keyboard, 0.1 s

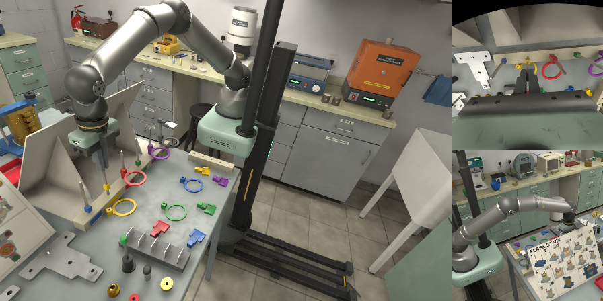R -271 446 488, 0 100 -1, 32 1 95, 4. Base. Camera 591, 8 58 81, 99 -14 0

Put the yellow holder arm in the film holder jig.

> f4 x4
